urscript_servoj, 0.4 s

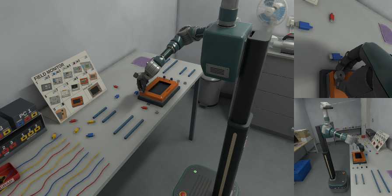R joints 68 26 -104 99 30 -85 116, 522 -45 870, 0 1 -100, 87 -49 0, 13, tips 14 33 124, 25 60 126, 7 61 125, -10 40 59, -21 40 54. Torso joints 801. Base. Camera -196 1072 1715, 43 -70 -57, -86 -51 -2
servoj([1.1841, 0.4608, -1.8139, 1.7314, 0.5268, -1.4849, 2.0294])
rq_move(221)
set_thumb([0.014, 0.033, 0.124])
set_index([0.025, 0.060, 0.126])
set_middle([0.007, 0.061, 0.125])
set_ring([-0.010, 0.040, 0.059])
set_little([-0.021, 0.040, 0.054])
set_torso([0.801])
set_base([0.000, 0.000, 0.0000])

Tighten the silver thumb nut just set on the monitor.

servoj([1.0631, 0.2360, -1.5597, 1.3710, 0.7560, -1.9218, 2.5683])
rq_move(254)
set_thumb([0.017, 0.046, 0.120])
set_index([0.023, 0.054, 0.124])
set_middle([0.007, 0.055, 0.123])
set_ring([-0.010, 0.041, 0.057])
set_little([-0.021, 0.041, 0.053])
set_base([0.000, 0.000, 0.0003])
